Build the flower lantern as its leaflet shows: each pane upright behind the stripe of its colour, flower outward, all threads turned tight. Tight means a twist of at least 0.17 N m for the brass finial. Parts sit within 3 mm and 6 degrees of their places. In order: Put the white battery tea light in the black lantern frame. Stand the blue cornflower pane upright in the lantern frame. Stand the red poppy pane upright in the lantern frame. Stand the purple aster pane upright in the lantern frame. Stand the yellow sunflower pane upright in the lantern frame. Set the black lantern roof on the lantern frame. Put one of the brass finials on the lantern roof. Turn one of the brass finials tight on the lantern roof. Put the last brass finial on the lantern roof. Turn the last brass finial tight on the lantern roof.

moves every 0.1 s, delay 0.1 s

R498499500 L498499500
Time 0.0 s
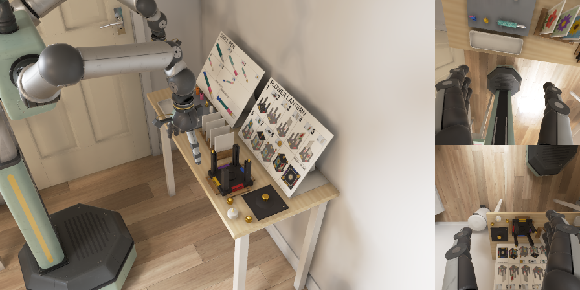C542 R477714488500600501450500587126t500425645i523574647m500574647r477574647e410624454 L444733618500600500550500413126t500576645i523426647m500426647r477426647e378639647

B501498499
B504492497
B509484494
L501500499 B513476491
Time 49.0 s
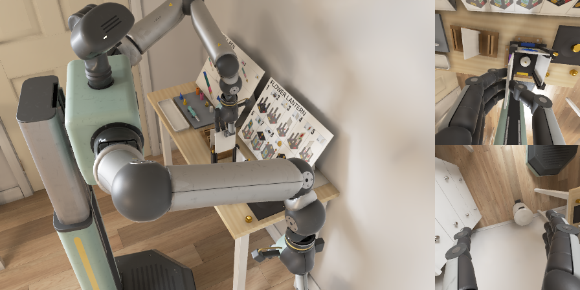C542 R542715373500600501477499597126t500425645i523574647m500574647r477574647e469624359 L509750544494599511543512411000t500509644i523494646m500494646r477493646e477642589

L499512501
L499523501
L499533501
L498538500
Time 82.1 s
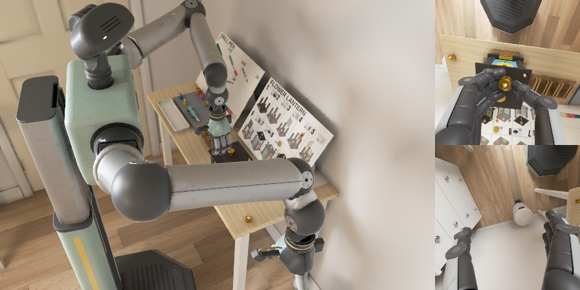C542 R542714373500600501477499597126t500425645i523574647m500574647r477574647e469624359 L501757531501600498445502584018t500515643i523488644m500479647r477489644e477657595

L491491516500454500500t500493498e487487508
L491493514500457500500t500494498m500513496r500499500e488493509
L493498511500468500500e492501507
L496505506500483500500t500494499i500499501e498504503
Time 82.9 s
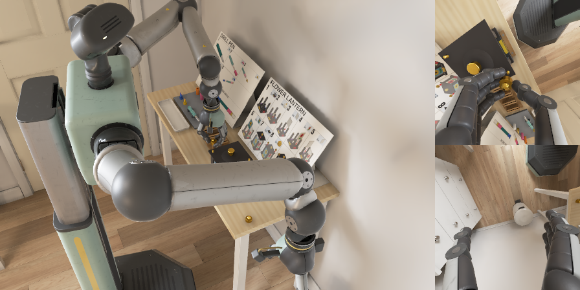C542 R542715373500600501477499597126t500425645i523574647m500574647r477574647e469624359 L497756539502600500401502515019t500516644i523487645m500479647r477489645e470655602

L498500500t500497499i500498500m500508497
Lt500498500i500498501m500507498r500498501
Lt500498499
hold
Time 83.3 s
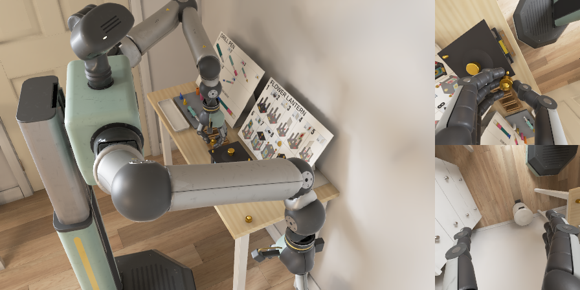C542 R542714373500600501477499597126t500425645i523574647m500574647r477574647e469624359 L497756539502600500401502515020t500517645i523486645m500480647r477487646e470655601

Lt500498499i500499500r500499500
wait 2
L498507501t500495499m500507498
L497515501t500494498i500501500r500501500
L498516501
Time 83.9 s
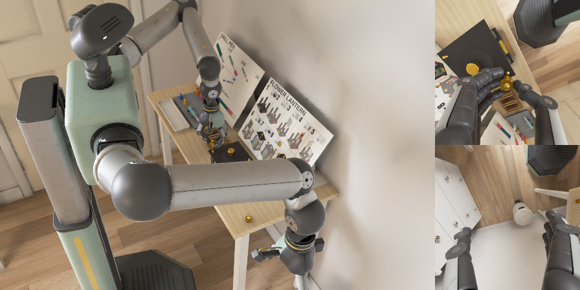C542 R542714373500600501477499597126t500425645i523574647m500574647r477574647e469624359 L496757539502600500401502515020t500518645i523484646m500480647r477486646e471656601

L499512501t500494498i500502500m500508498
L499508501t500495498i500501500m500507498
L499506501
L498506500t500497499i500499500r500499500
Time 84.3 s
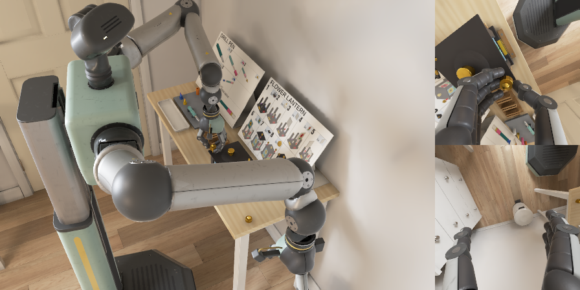C542 R542715373500600501477499597126t500425645i523574647m500574647r477574647e469624359 L496763539502600500401502515019t500517645i523485646m500480647r477487646e472660601

L498507500m500506498
L499504501
L499501501
Lt500496499m500507498
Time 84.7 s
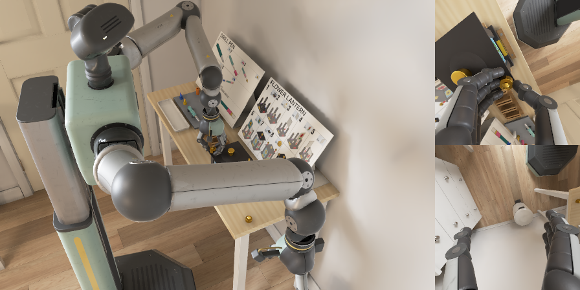C542 R542715373500600501477499597126t500425645i523574647m500574647r477574647e469624359 L496766539502600500401502515020t500518645i523485646m500480647r477486646e473662601

Lr500501500
L499500501500502500500t500495498i500501500
L499500501500513500500
L499499502500527500500e499495501
L499499502500543500500
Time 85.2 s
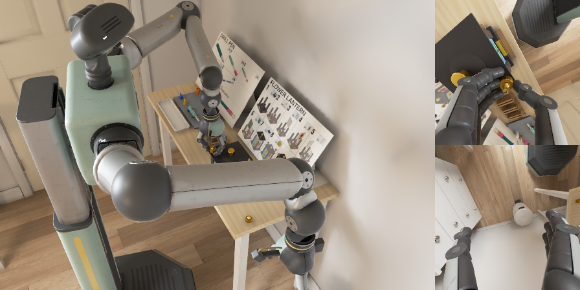C542 R542715373500600501477499597126t500425645i523574647m500574647r477574647e469624359 L496766539502600500403502523020t500517645i523485646m500480647r477487646e473662601

L500500502500554499500t500496499i500499500r500499500e499494499
L500500501499559500500t500497499m500506498
L500499501500560500500
L500499501500560500500t500496499m500507498e502493497
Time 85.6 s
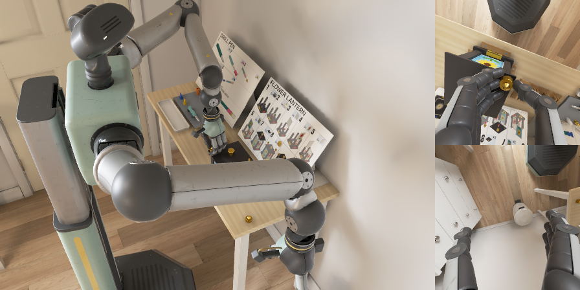C542 R542715373500600501477499597126t500425645i523574647m500574647r477574647e469624359 L496766539501600498443502582020t500517645i523485646m500480647r477486646e472659601

L500500501500561500500i500501500r500501500
L500500501500560500500t500495498e504492494
L500499500500561500500
L500499500500560499500e505492492
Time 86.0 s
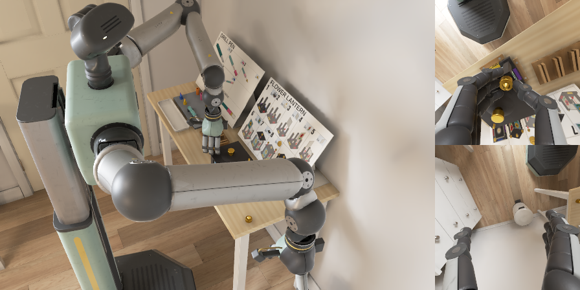C542 R542715373500600501477499597126t500425645i523574647m500574647r477574647e469624359 L497766539499600498529502596020t500517645i523485646m500480647r477486646e473656599

L500500500499560499500t500496499
L500499499500560500500r500499500e506491491
L499499499500560500500i500499500m500506499
L499500499500559500500
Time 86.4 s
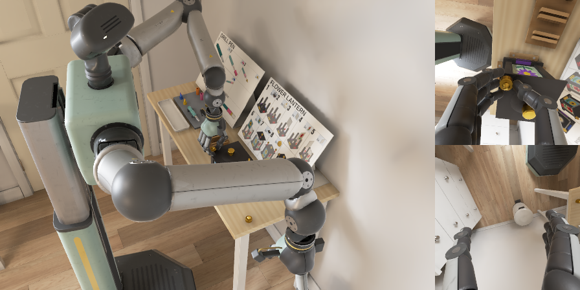C542 R542714373500600501477500597126t500425645i523574647m500574647r477574647e469624359 L497766539498600499593502537020t500517645i523486646m500480647r477487646e475653596

L499500499500560499500t500496499e503502498
L499499500500560499500t500497499
L498499500500560500500
L498500500500560500500
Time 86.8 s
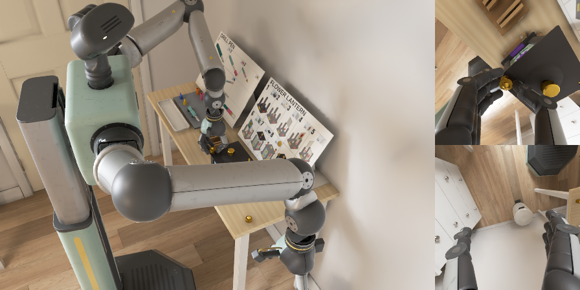C542 R542715373500600501477499597126t500425645i523574647m500574647r477574647e469624359 L497766538498600501592502461020t500517645i523485646m500480647r477486646e476652594

L498500500500560500500e501504501
L498500500499560500500
L497500501499560500500e498507505
L497500501500559499500
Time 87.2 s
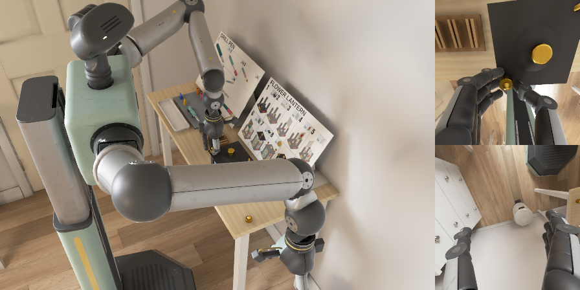C542 R542715373500600501477499597126t500425645i523574647m500574647r477574647e469624359 L497766538499600502516502401020t500518645i523485646m500480648r477486646e477652594

L497500501500559499500
L498499501500550500500
L498499501500539500500
L499500501500522500500
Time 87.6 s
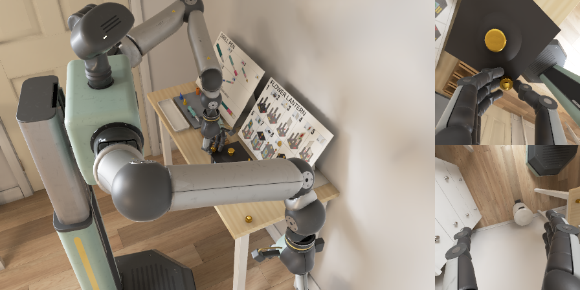C542 R542715373500600501477499597126t500425645i523574647m500574647r477574647e469624359 L496766538502600502445503417020t500518645i523485646m500480647r477486646e476652595

L499500501t500497499m500504499
L499500501500501500500t500499500m500501500
Lt500501500m500499500
Li500499500r500499500
Lt500501500i500498500m500499500r500498500
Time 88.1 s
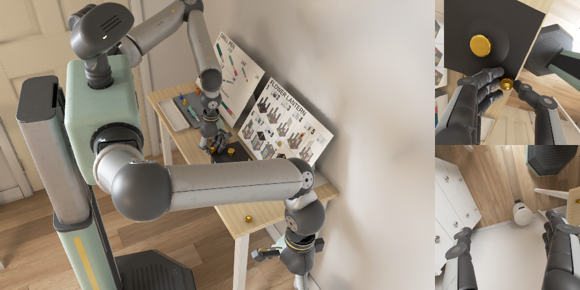C542 R542715373500600501477499597126t500425645i523574647m500574647r477574647e469624359 L496766538502600502424503435022t500519645i523485646m500479648r477486646e476651595

Lt500501500m500499500
Lt500503500i500496500m500497500r500496500
L499499500t500507499i500494500m500495499r500493500
Lt500506499m500498499r500493500
Lt500504500i500496501
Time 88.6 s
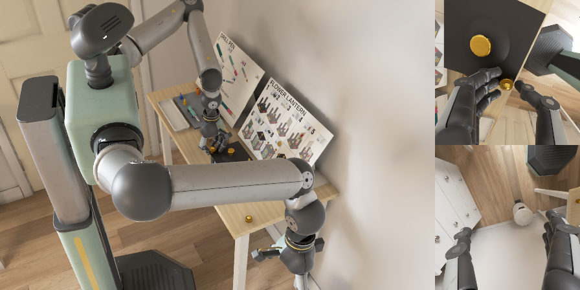C542 R542715373500600501477499597126t500425645i523574647m500574647r477574647e469624359 L496766539502600502424503435028t500522645i523481646m500476648r477482646e476652595

hold
Lm500501500
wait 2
L499498501499487500500
L500496502499471500500
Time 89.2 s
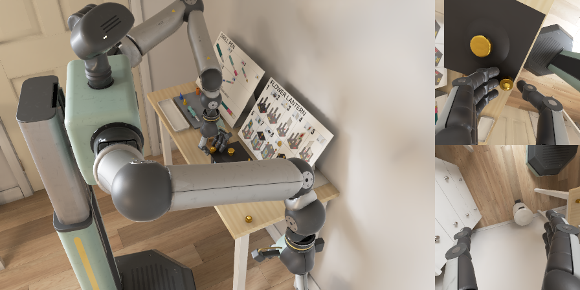C542 R542715373500600501477499597126t500425645i523574647m500574647r477574647e469624359 L496766538502600502424503435032t500526645i523477647m500476647r477477646e476651595

L500496502500457500500
L499496501500446501500e500503501
L499496500500441500500e500503501
L500496500500439500500e499504503
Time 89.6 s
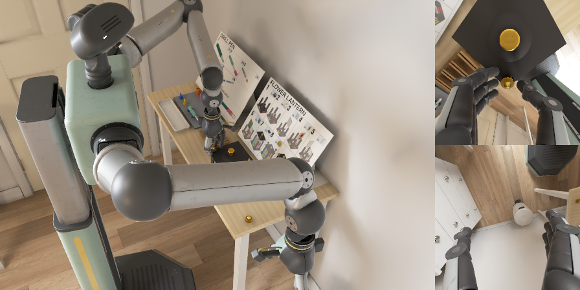C542 R542715373500600501477499597126t500425645i523574647m500574647r477574647e469624359 L497764539500600502474502404032t500526645i523477647m500476647r477477646e475653596

L499498500500440500500e500506502
L499499501500440500500
L499499502500440500500
L499499501500439500500e498506505
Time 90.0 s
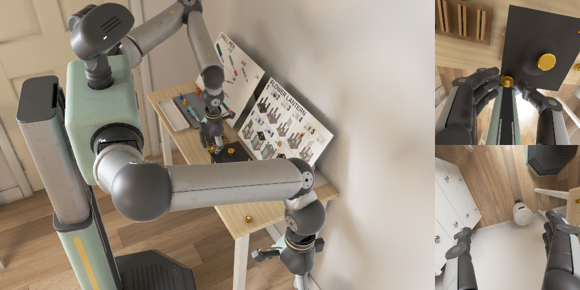C542 R542715373500600501477499597126t500425645i523574647m500574647r477574647e469624359 L497764539499600501558502419032t500526645i523477647m500476647r477477646e475655597

L499500501500441500500
L499500501500441500500
L499500501500440500500
L499499501500440500500e497505505
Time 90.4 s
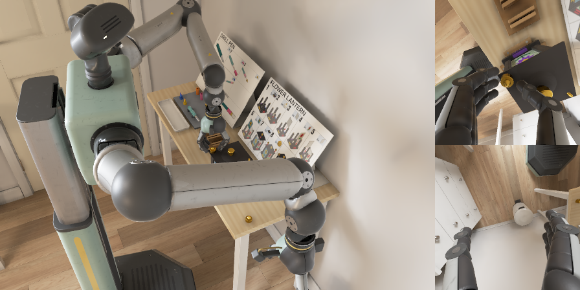C542 R542715373500600501477499597126t500425645i523574647m500574647r477574647e469624359 L497764539498600500600502496032t500526645i523477647m500476647r477477646e474659600

L498500501500440500500
L499499501500441500500
L499499501500441500500e497506505
L498500501500440500500
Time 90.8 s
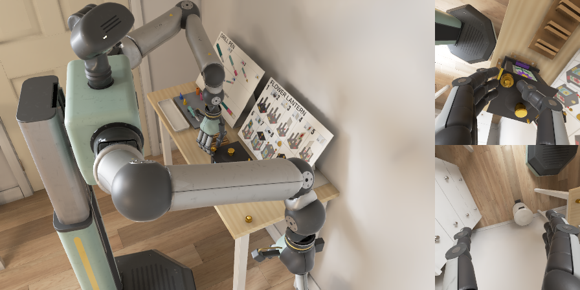C542 R542715373500600501477499597126t500425645i523574647m500574647r477574647e469624359 L497763539499600499566501575032t500526645i523477647m500476647r477477646e472662602

L498501501500441500500e499506502
L498502501500440500500
L498503501500439500500
L498503500499441500500t500498500i500502500m500502500r500501501e499506502
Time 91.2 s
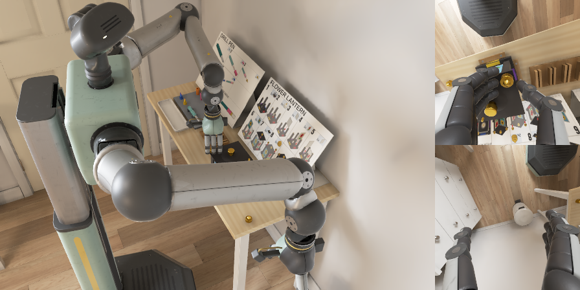C542 R542714373500600501477499597126t500425645i523574647m500574647r477574647e469624359 L497764539501600499494501600032t500526645i523477647m500476647r477477646e471664603

L498502500499441500500t500495500i500506500m500505500r500504501e501496498
L498502500500441500500t500495500m500505500r500504500e504493495
L499501500500449500500t500495500i500505500m500505500r500506500
L499500500500460500500t500499500i500501500m500501500r500501500
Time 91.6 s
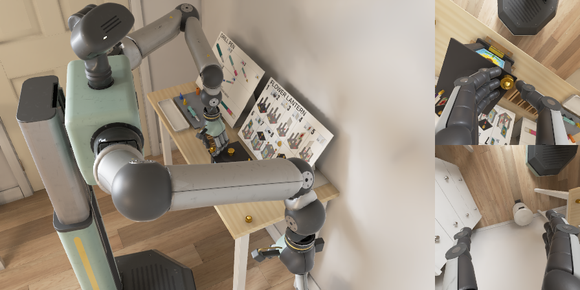C542 R542715373500600501477499597126t500425645i523574647m500574647r477574647e469624359 L497765539502600499413502550025t500522645i523481647m500479647r477479647e472664602

L499500501500478500500t500497499i500501499m500502499r500502499
L498500501500495500500t500492497i500504498m500505498r500503498
L498500501500513500500t500487495i500506498m500508498r500506498
L499500501500528500500m500507497e500496500
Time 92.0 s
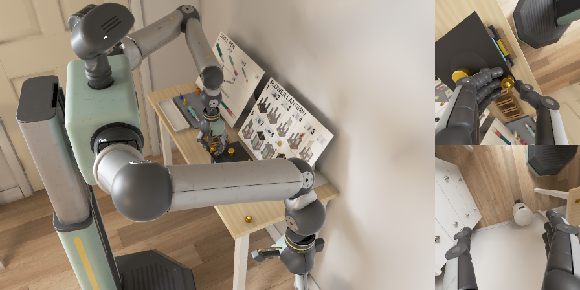C542 R542715373500600501477499597126t500425645i523574647m500574647r477574647e469624359 L497766539502600500401502516022t500520645i523484646m500481647r477483646e472666602

L500500501500543500500t500489496i500505499m500510497r500505499
L500499501500553500500e500494499
L500499500499559500500m500511497
L500499500499561500500r500502500e500493499
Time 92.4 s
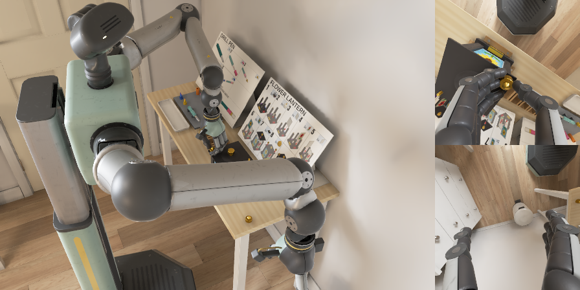C542 R542715373500600501477499597126t500425645i523574647m500574647r477574647e469624359 L496766539501600499426501568020t500517644i523489645m500480647r477488645e472664602

L500499501500561499500
L500499500500560499500m500512497
L499499500500559500500t500491497
L499499500500559500500t500492498r500499500
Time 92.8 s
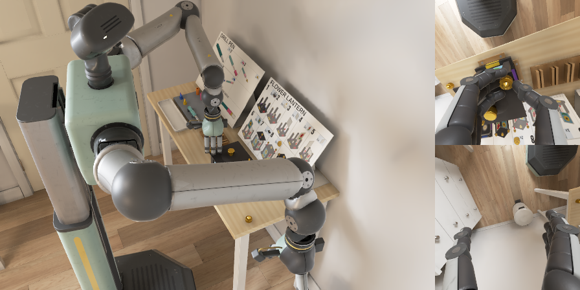C542 R542715373500600501477499597126t500425645i523574647m500574647r477574647e469624359 L497766539500600498508502600020t500517644i523490644m500480647r477490645e472662602

L499499500500560500500t500493498m500511497
L498499500500560500500t500494498i500499500m500509497
L498500501500559499500i500499501r500498501e504492494
L498500501500560499500t500495499i500498501m500508498
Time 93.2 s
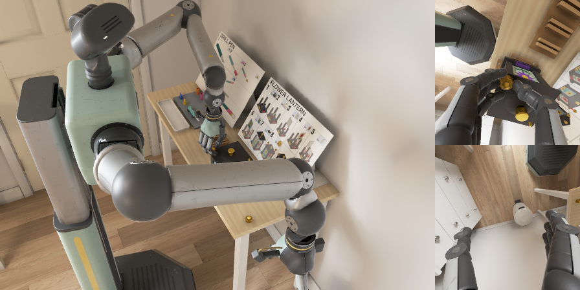C542 R542715373500600501477499597126t500425645i523574647m500574647r477574647e469624359 L497766539498600499582502557020t500517644i523490644m500480647r477489645e473660600

L498499501500559500500t500496499
L499500501500560500500e504493494
L499500501500559499500t500496498i500499500m500507498r500499500
L499499500500560499500t500497499i500498500r500498500e504491492
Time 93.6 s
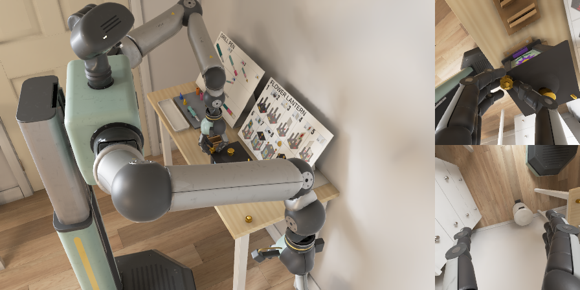C542 R542715373500600501477499597126t500425645i523574647m500574647r477574647e469624359 L497766539498600500596502472020t500518645i523489645m500480647r477488645e475657598

L499500501500560500500t500498499m500506498
L499500500500560500500t500497499m500508498
L498499500500561500500t500495498i500501500m500509497r500501500e502493496
L499499501499559499500t500492498i500502500m500510497r500502500
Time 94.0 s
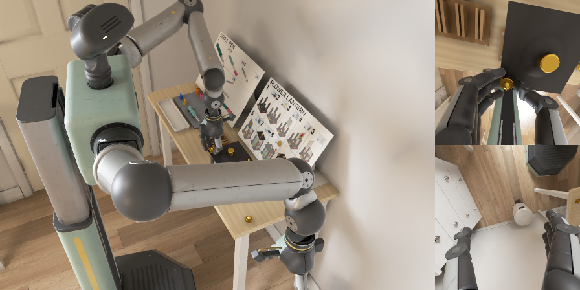C542 R542715373500600501477499597126t500425645i523574647m500574647r477574647e469624359 L497766539499600502538502407021t500519645i523487645m500480647r477486645e476653595

L499500501499559500500t500492497
L499499501500558500500
L499499501500550499500t500493498m500509498
L499500501499538499500t500494498m500508498
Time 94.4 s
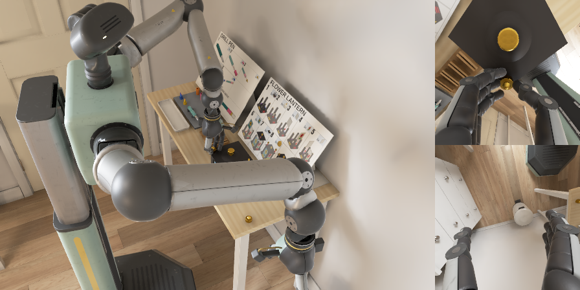C542 R542714373500600501477499597126t500425645i523574647m500574647r477574647e469624359 L497766539501600502452502412020t500518645i523489645m500480647r477488645e476651594

L499500500500523500500t500496499i500499500r500499500
L499499500t500497499m500506498
Lt500499500i500499500m500502500r500499500
Lt500500499m500499500
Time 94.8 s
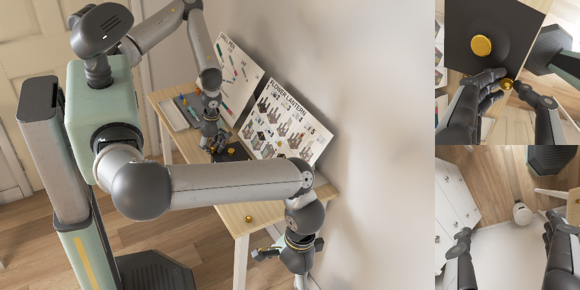C542 R542714373500600501477500597126t500425645i523574647m500574647r477574647e469624359 L497766539502600502424502435020t500518645i523489645m500480647r477488645e476650594

Lt500501500
Li500499500m500499500r500499500
Lt500501500m500499500
Lt500503500i500497500m500497500r500497500
Lt500506500i500491501m500495500r500492501
Li500491501m500497499r500492501
Lt500503500i500492501m500500499r500493501
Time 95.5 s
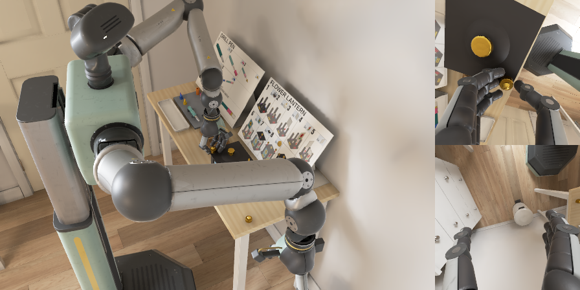C542 R542715373500600501477499597126t500425645i523574647m500574647r477574647e469624359 L497766539502600501424502435028t500522645i523485645m500476648r477484646e476650594

hold
hold
Lm500501500
Lr500499500
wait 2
L499499502500486500500
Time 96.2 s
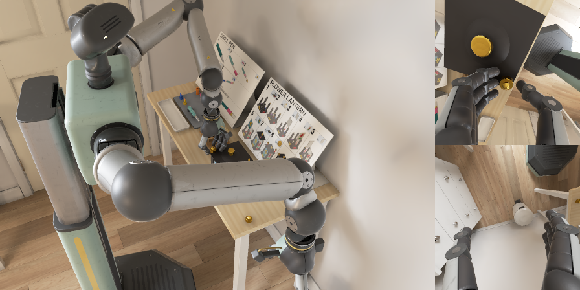C542 R542715373500600501477499597126t500425645i523574647m500574647r477574647e469624359 L497766539501600501424502435031t500525645i523477646m500476647r477477647e476650594

L499498502500471500500
L499497502499457500500
L500496501500446500500e499503503
L500496501500441500500e500502500
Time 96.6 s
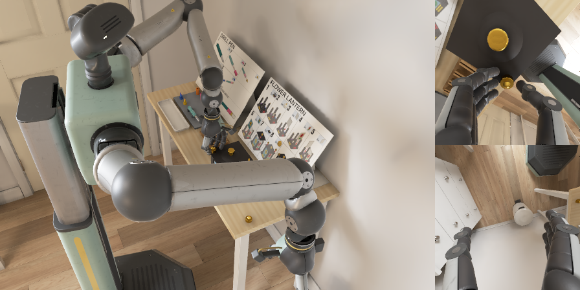C542 R542715373500600501477499597126t500425645i523574647m500574647r477574647e469624359 L497765539501600502446502416031t500525645i523477646m500476647r477477647e475652596

L500496500500441500500e500504501
L499497500500440500500e499506503
L499499501500441500500
L499500501500440500500
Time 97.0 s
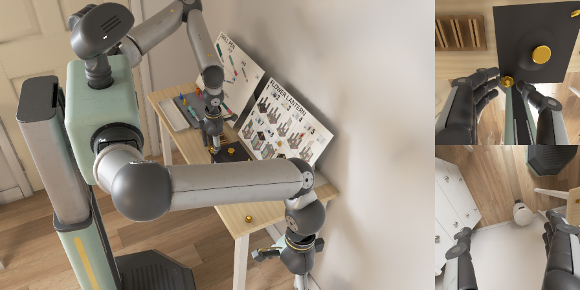C542 R542715373500600501477499597126t500425645i523574647m500574647r477574647e469624359 L497764539499600501539502408031t500525645i523477646m500476647r477477647e475653597

L499499501500440500500
L499500501500439500500e499506503
L499500502500439500500
L499499501500441500500
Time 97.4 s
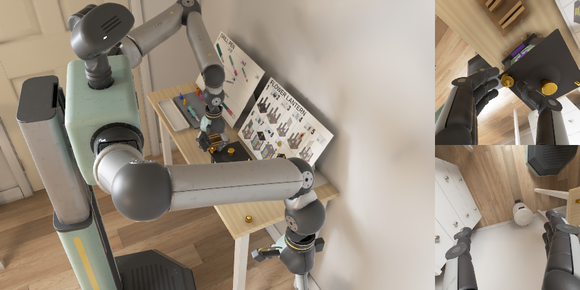C542 R542714373501600501477500597126t500425645i523574647m500574647r477574647e469624359 L497764539499600500597501474031t500525645i523477646m500476647r477477647e474657599

L499499501500441501500e498506503
L499500501500439501500
L499500501500440500500
L498500501500441500500
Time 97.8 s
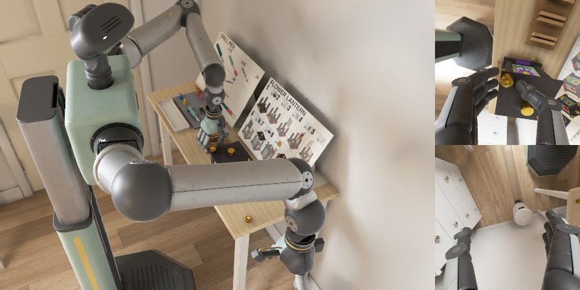C542 R542715373500600501477499597126t500425645i523574647m500574647r477574647e469624359 L497764539498600499581502559031t500525645i523477646m500476647r477477647e472660601

L498499501500439500500e498505502
L498500501500441500500
L498502501500441500500
L498503500500441500500e500507502
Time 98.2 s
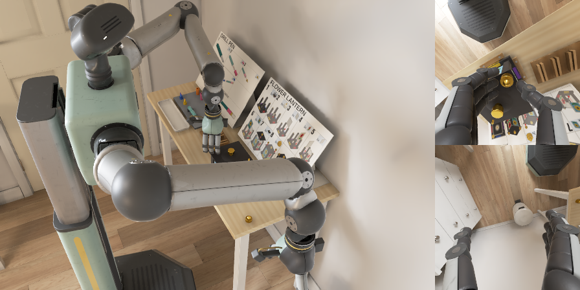C542 R542715373500600501477499597126t500425645i523574647m500574647r477574647e469624359 L497764540500600498504502600031t500525645i523477646m500476647r477477647e471663603

L498503500500440500500t500498500i500501500m500502500r500502500
L498503500500440500500t500495500i500504500m500506500r500505500
L498502500500442500500e502507499
L499501500500450500500t500495500i500504500m500506500r500505500
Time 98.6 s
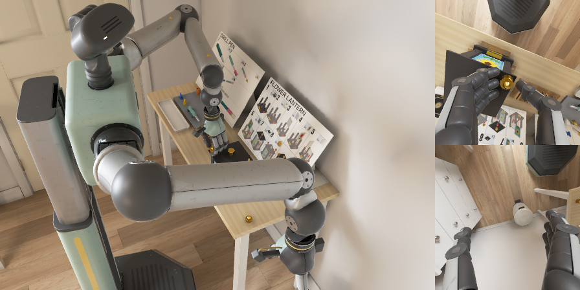C542 R542715373500600501477499597126t500425645i523574647m500574647r477574647e469624359 L497765540502600499425502566028t500523645i523478646m500478647r477478647e471666603

L499500501500462500500t500499500i500501500m500501499r500501500
L499500501500478500500t500497499i500501500m500503499r500501500
L498500501499495500500t500492497i500503499m500506498r500503499
L498500500499513500500t500489496i500504499m500507498r500505498e500497499
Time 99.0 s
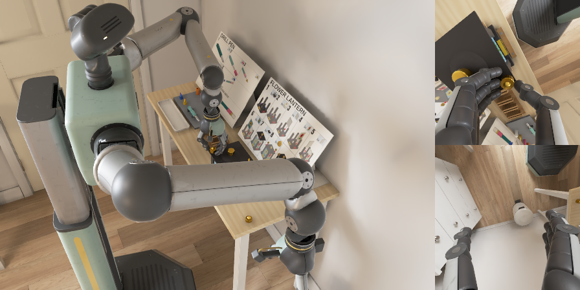C542 R542715373500600501477499597126t500425645i523574647m500574647r477574647e469624359 L497766540502600500401502515023t500520645i523481646m500480647r477482647e472668603

L499500500500528500500t500494498i500502499m500505498r500502499
L499500500500543500500t500496499i500501500m500506499r500501500
L499499501500554500500t500496499m500507498e500495499
L500499501500559499500
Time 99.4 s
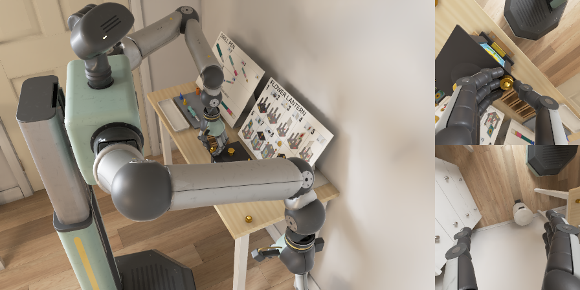C542 R542714373500600501477499597126t500425645i523574647m500574647r477574647e469624359 L496766539501600499414502551020t500518644i523484645m500480647r477485645e471667603

L500499501500560499500t500494498i500501500m500508498r500501500
L500499501500560500500t500493497i500502499r500502499e502493498
L500499501500560500500t500491497m500508498
L499499500500560500500t500491497i500503499m500510497r500503499
